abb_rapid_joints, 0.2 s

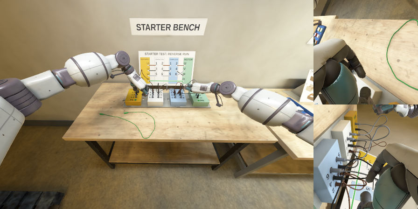R joints 72 59 -61 95 110 -19 -103, 847 -267 172, 86 9 -50, -1 99 17, 11, tips 25 36 133, 26 80 135, 8 54 93. L joints 101 39 -83 83 109 -71 -87, 780 112 170, 31 -2 -95, 49 86 15, 11, tips 24 -36 133, 26 -81 135, 9 -54 93. Torso joints 507. Base. Head 0 43. Camera 180 1 623, 73 0 -68, 0 -100 0
T_ROB_R: MoveAbsJ [72.3,59.4,-61.1,95.5,110.1,-19.4,-103.2], vmax, fine, tool0;
T_ROB_R: g_MoveTo 11.4;
T_ROB_R: Set_thumb [24.6,35.6,133.1];
T_ROB_R: Set_index [25.9,80.4,135.2];
T_ROB_R: Set_middle [8.3,54.4,92.7];
T_ROB_L: MoveAbsJ [100.5,38.6,-82.8,82.6,109.0,-71.4,-86.8], vmax, fine, tool0;
T_ROB_L: g_MoveTo 11.2;
T_ROB_L: Set_thumb [23.9,-36.0,133.3];
T_ROB_L: Set_index [26.0,-80.7,135.1];
T_ROB_L: Set_middle [8.7,-54.4,92.7];
Set_torso [507.4];
Set_base [0.0,0.0,0.0];
Set_head [-0.1,43.0];

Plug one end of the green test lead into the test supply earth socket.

T_ROB_R: MoveAbsJ [81.0,59.0,-72.0,100.1,90.7,-16.9,-78.0], vmax, fine, tool0;
T_ROB_R: g_MoveTo 11.1;
T_ROB_R: Set_thumb [24.3,35.4,133.1];
T_ROB_R: Set_index [25.7,80.3,135.1];
T_ROB_R: Set_middle [8.5,54.4,93.3];
T_ROB_L: MoveAbsJ [100.3,37.8,-82.8,77.2,112.8,-81.0,-93.5], vmax, fine, tool0;
T_ROB_L: Set_thumb [23.7,-35.9,133.3];
T_ROB_L: Set_index [26.3,-80.7,134.8];
T_ROB_L: Set_middle [8.7,-54.5,92.6];
Set_base [-0.1,0.1,0.0];
Set_head [0.0,43.0];
